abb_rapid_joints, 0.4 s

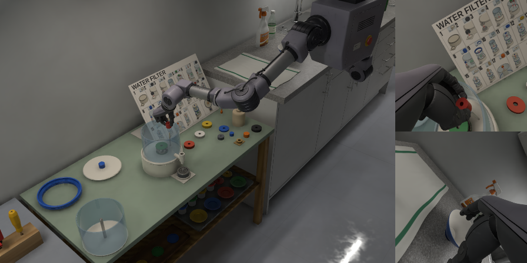R joints -5 15 133 0 -80 0, 443 -351 315, 19 -25 -95, 98 7 18, 96, tips 15 -12 123, 26 105 124, 5 106 125, -16 106 122, -40 102 103. L joints -1 60 79 72 -51 -4, 450 624 214, -4 -18 -98, -99 -13 7, 17, tips 15 -32 124, 22 -63 125, 5 -64 125, -12 -42 56, -28 -40 51. Torso joints 561. Base. Camera -836 1522 1245, 63 -53 -57, -65 -76 -3
T_ROB_R: MoveAbsJ [-5.2,15.1,133.1,-0.1,-79.8,0.2], vmax, fine, tool0;
T_ROB_R: g_MoveTo 96.0;
T_ROB_R: Set_thumb [15.0,-12.1,123.1];
T_ROB_R: Set_index [25.9,105.4,124.4];
T_ROB_R: Set_middle [5.0,106.3,125.3];
T_ROB_R: Set_ring [-16.1,106.2,121.7];
T_ROB_R: Set_little [-39.7,102.0,103.2];
T_ROB_L: MoveAbsJ [-0.5,60.1,78.7,72.5,-51.3,-3.8], vmax, fine, tool0;
T_ROB_L: g_MoveTo 17.0;
T_ROB_L: Set_thumb [15.0,-31.6,123.7];
T_ROB_L: Set_index [21.9,-62.9,124.9];
T_ROB_L: Set_middle [5.0,-64.2,124.7];
T_ROB_L: Set_ring [-11.7,-42.3,55.9];
T_ROB_L: Set_little [-27.7,-39.9,50.7];
Set_torso [560.8];
Set_base [0.0,0.0,0.0];

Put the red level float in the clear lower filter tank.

T_ROB_L: MoveAbsJ [1.4,56.7,75.6,70.1,-51.3,-6.1], vmax, fine, tool0;
T_ROB_L: g_MoveTo 1.6;
T_ROB_L: Set_thumb [16.8,-49.3,117.8];
T_ROB_L: Set_index [20.9,-53.5,121.8];
T_ROB_L: Set_middle [5.0,-53.5,120.5];
T_ROB_L: Set_ring [-11.5,-41.6,56.6];
T_ROB_L: Set_little [-27.3,-39.2,51.4];
Set_base [0.0,0.1,0.0];
